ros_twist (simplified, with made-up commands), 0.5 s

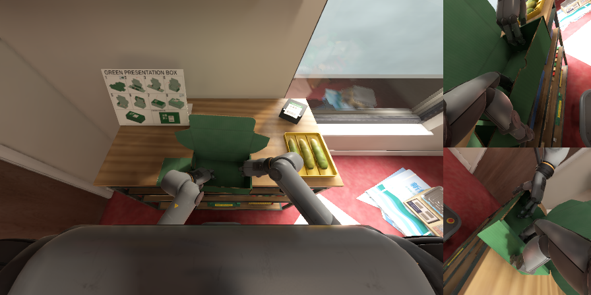R 376 -125 847, 26 -1 -97, 8 100 2, 11, tips 17 34 122, 25 62 124, 6 61 124, -13 42 57. L 332 83 823, -2 9 -100, -73 68 7, 96, tips 18 8 122, 29 -106 123, 6 -107 125, -13 -40 67. Base. Head 0 58. Camera 116 0 1491, 53 0 -85, 0 -100 0

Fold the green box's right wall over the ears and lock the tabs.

right_twist: {linear: {x: 0.001, y: 0.002, z: 0.000}, angular: {x: 0.00, y: 0.00, z: 0.00}}
right_gripper: {position: 0.000}
right_thumb: {thumb_x: 0.002, thumb_y: 0.009, thumb_z: -0.003}
right_index: {index_x: 0.000, index_y: -0.004, index_z: -0.001}
right_middle: {middle_x: 0.000, middle_y: -0.009, middle_z: -0.001}
right_ring: {ring_x: 0.000, ring_y: 0.001, ring_z: -0.002}
left_twist: {linear: {x: 0.000, y: 0.000, z: 0.000}, angular: {x: 0.00, y: 0.00, z: 0.00}}
left_gripper: {position: 0.096}
left_thumb: {thumb_x: 0.000, thumb_y: 0.000, thumb_z: 0.000}
left_index: {index_x: 0.000, index_y: 0.000, index_z: 0.000}
left_middle: {middle_x: 0.000, middle_y: 0.000, middle_z: 0.000}
left_ring: {ring_x: 0.000, ring_y: 0.000, ring_z: 0.000}
cmd_vel: {linear: {x: 0.000, y: 0.000}, angular: {z: 0.000}}
head: {pan: 0.00, tilt: 0.00}
